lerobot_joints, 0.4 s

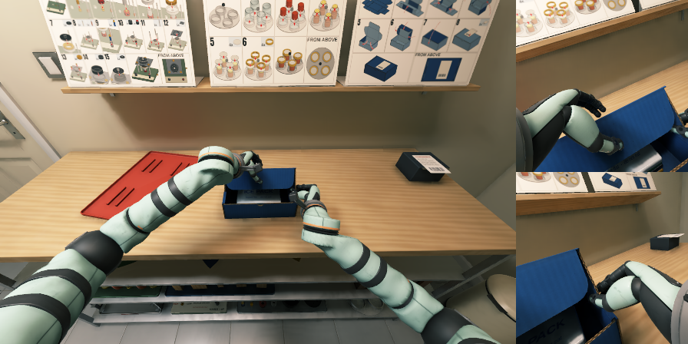R joints 34 29 -36 114 8 -86 149, 571 -118 96, 71 51 -49, 63 -77 11, 0, tips 16 32 104, 18 47 107, 4 42 104. L joints 60 29 -39 99 51 -80 94, 592 -1 151, 20 -49 -85, -98 -3 -21, 51, tips 14 -6 104, 18 -70 105, 3 -69 105. Torso joints 248. Base. Head 0 33. Camera 145 0 524, 77 0 -64, 0 -100 0
{"right_j1.pos": 33.6, "right_j2.pos": 29.4, "right_j3.pos": -36.0, "right_j4.pos": 114.3, "right_j5.pos": 8.2, "right_j6.pos": -86.1, "right_j7.pos": 148.8, "right_grip.pos": 0, "right_thumb_x.pos": 16.4, "right_thumb_y.pos": 31.7, "right_thumb_z.pos": 104.4, "right_index_x.pos": 17.9, "right_index_y.pos": 46.8, "right_index_z.pos": 106.7, "right_middle_x.pos": 3.9, "right_middle_y.pos": 42.1, "right_middle_z.pos": 103.7, "left_j1.pos": 60.1, "left_j2.pos": 29.3, "left_j3.pos": -38.7, "left_j4.pos": 99.2, "left_j5.pos": 51.1, "left_j6.pos": -79.7, "left_j7.pos": 93.9, "left_grip.pos": 64, "left_thumb_x.pos": 14.3, "left_thumb_y.pos": -5.7, "left_thumb_z.pos": 104.5, "left_index_x.pos": 17.9, "left_index_y.pos": -69.8, "left_index_z.pos": 105.2, "left_middle_x.pos": 3.5, "left_middle_y.pos": -69.5, "left_middle_z.pos": 104.8, "t1.pos": 248.2, "forward.pos": 0.0, "left.pos": 0.0, "turn_left.pos": 0.0, "pan.pos": 0.3, "tilt.pos": 32.8}

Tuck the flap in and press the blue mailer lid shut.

{"right_j1.pos": 34.1, "right_j2.pos": 29.3, "right_j3.pos": -35.6, "right_j4.pos": 114.4, "right_j5.pos": 9.1, "right_j6.pos": -86.4, "right_j7.pos": 148.3, "right_grip.pos": 0, "right_thumb_x.pos": 15.5, "right_thumb_y.pos": 36.4, "right_thumb_z.pos": 102.5, "right_index_x.pos": 17.4, "right_index_y.pos": 42.2, "right_index_z.pos": 105.6, "right_middle_x.pos": 3.9, "right_middle_y.pos": 42.5, "right_middle_z.pos": 104.4, "left_j1.pos": 60.4, "left_j2.pos": 29.2, "left_j3.pos": -38.7, "left_j4.pos": 98.3, "left_j5.pos": 52.2, "left_j6.pos": -79.9, "left_j7.pos": 93.6, "left_grip.pos": 44, "left_thumb_x.pos": 11.0, "left_thumb_y.pos": -12.5, "left_thumb_z.pos": 103.4, "left_index_x.pos": 17.9, "left_index_y.pos": -70.0, "left_index_z.pos": 105.2, "left_middle_x.pos": 3.5, "left_middle_y.pos": -69.5, "left_middle_z.pos": 104.7, "t1.pos": 248.1, "forward.pos": 0.0, "left.pos": 0.0, "turn_left.pos": 0.0, "pan.pos": 0.4, "tilt.pos": 32.8}
